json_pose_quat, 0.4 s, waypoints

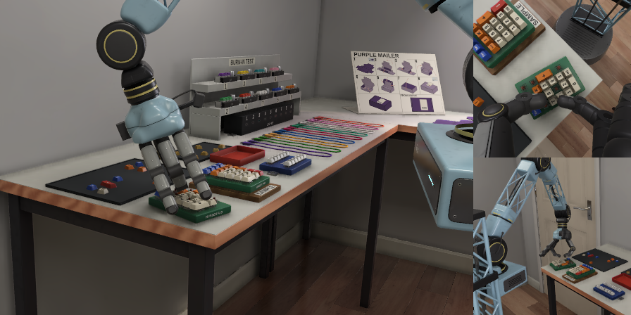R 597 -6 48, -33 -18 -93, -47 89 0, 17, tips 0 -21 158, 30 125 157, 0 19 160, -30 125 157. Camera 286 900 340, 21 -95 -24, -97 -23 4
{"arm": {"position": [0.597, -0.006, 0.048], "rotation": [0.187, 0.235, -0.953, 0.048], "gripper": 0.017, "thumb": [0.000, -0.021, 0.158], "index": [0.030, 0.125, 0.157], "middle": [0.000, 0.019, 0.160], "ring": [-0.030, 0.125, 0.157]}}

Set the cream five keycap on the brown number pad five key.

{"arm": {"position": [0.633, -0.011, 0.046], "rotation": [0.194, 0.014, -0.981, 0.006], "gripper": 0.018, "thumb": [0.000, -0.022, 0.158]}}
